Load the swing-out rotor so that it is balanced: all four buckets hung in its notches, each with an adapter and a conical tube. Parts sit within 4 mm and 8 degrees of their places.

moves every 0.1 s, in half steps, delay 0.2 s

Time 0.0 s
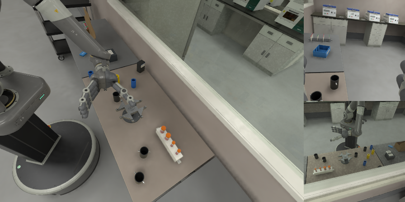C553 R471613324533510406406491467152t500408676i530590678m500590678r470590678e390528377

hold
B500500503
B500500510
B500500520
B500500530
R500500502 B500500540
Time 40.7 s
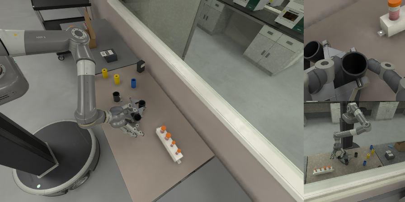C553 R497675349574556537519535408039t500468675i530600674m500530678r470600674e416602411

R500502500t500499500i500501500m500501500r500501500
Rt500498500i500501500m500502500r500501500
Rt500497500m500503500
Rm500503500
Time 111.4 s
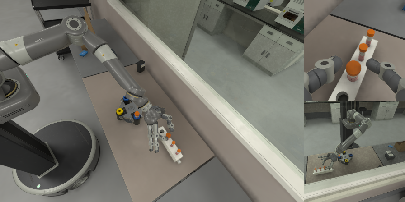C553 R541672326568555451442501419038t500468675i530624657m500529678r470620661e421587408

R500508500t500503501m500498501
R500504500t500504501m500496501r500503497
Rt500504500m500496500
Rt500505500m500495500
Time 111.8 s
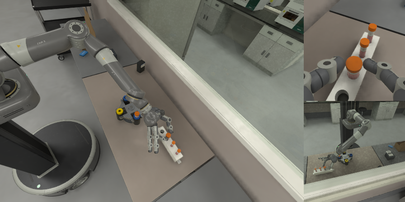C553 R541676326568554451442501419029t500472676i530624658m500524678r470623658e421593409

Rt500501499m500498499
Rt500503499i500499500m500494498r500502498
Rt500506498i500496504m500489496r500498501
R500492498t500508498i500492507m500488496r500494505
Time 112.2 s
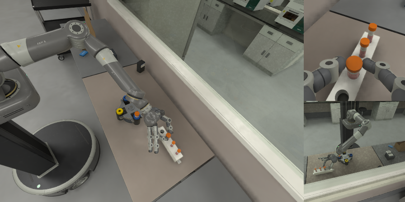C553 R541676326568554451442501419025t500474676i530624658m500522678r470621660e421593409

R500476500i500492507r500492506
R496458502i500491507r500494504
R492442505i500493505r500495503
R481436519i500495503r500499501
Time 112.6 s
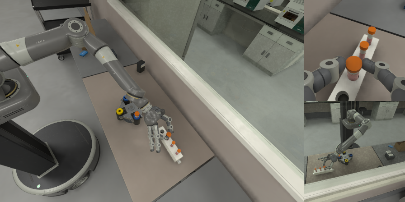C553 R541672326568554451442501419023t500475676i530615665m500521678r470612667e421590409

R459436537
R442444554i500496502r500503498
R431456561i500494503
R429466563498498500500i500493504
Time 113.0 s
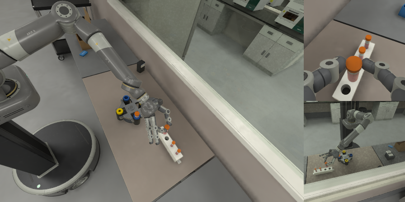C553 R535658332569554452442501419023t500475676i530608670m500521678r470607671e415575410

R427472563i500493504
R425478567i500494503
R425482565
R425486565500500502500e423448510
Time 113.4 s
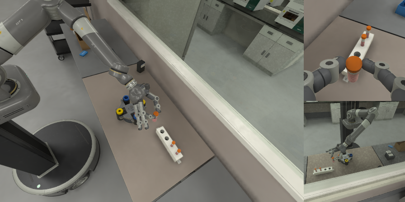C553 R519651346569554452443501418023t500475676i530601674m500521678r470605672e398566420

R425488567i500497501e423454508
R425490567500500500500e426452501
R425492569
R425496569500500500500
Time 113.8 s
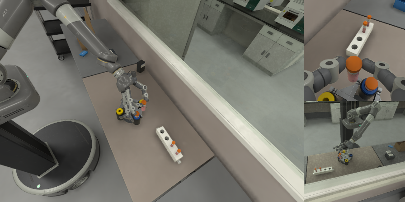C553 R502648360569554453443500418023t500475676i530596676m500521678r470605672e381555423

R425500569
R429506563500498500500
R442508552
R457512539
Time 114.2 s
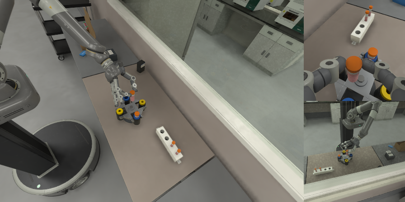C553 R485647375570554454444501417023t500475676i530595676m500521678r470605672e365546421

R472516526
R485514513
hold
R500502502500500502500
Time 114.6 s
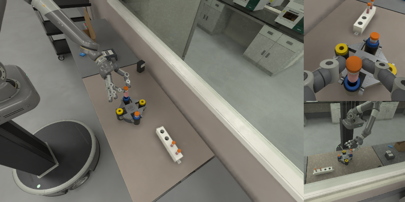C553 R477649383570554454445501417023t500475676i530595676m500521678r470605672e356544421

hold
hold
R500504498
R502510498502500500500
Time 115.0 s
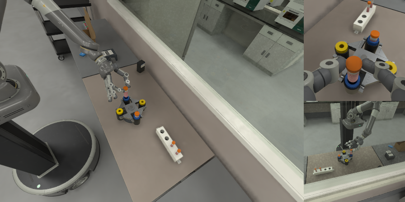C553 R476650383570554454445500417023t500475676i530595676m500521678r470605672e357544421

R502518500
R500526500
R500530500
R500534500
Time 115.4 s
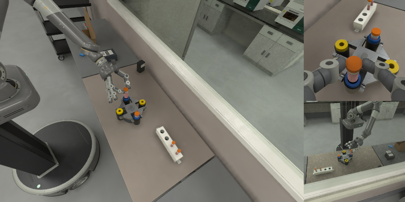C553 R477653383570555454445501417023t500475676i530595676m500521678r470605672e357546423

R500536500e500538524
R500536500e500538524
R500530500e501532518
R500524500e501524512
